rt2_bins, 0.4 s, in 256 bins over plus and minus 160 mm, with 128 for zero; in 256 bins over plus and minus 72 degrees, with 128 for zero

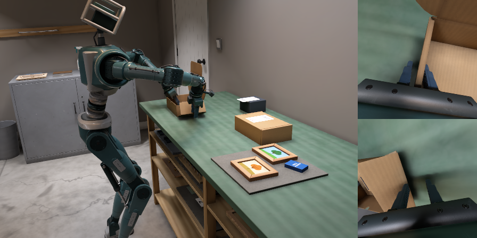R 473 -168 45, 3 36 -93, -7 -93 -36, 40. L 497 176 22, 49 9 -86, -5 -99 -13, 24. Base. Camera -167 -1751 560, 31 90 -30, 94 -34 -5

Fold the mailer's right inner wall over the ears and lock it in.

0 130 157 146 146 121 126 158 128 128 128 128 128 128 199 128 128 128
